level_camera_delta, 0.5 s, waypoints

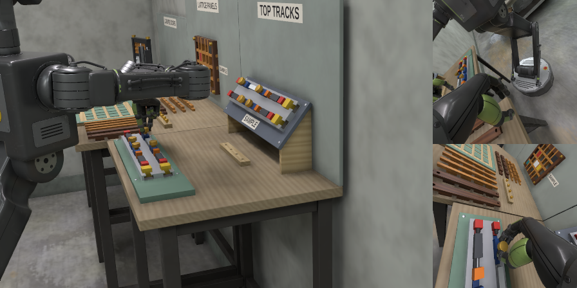R -264 449 1781, 0 100 0, 27 0 96, 18, tips 15 31 124, 24 63 125, 6 64 125, -10 41 57, -21 41 52. L -557 451 1909, 0 100 0, -20 0 98, 30, tips 15 -24 124, 24 -69 125, 6 -70 125, -10 -40 66, -21 -39 60. Base. Camera 516, -2 28 96, 100 6 0

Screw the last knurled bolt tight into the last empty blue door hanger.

R499501501499614500484t502518495i498490497m500490496r500502499l500501499 L500500500t500500500i500500500m500500500r500500500l500500500 B500500500
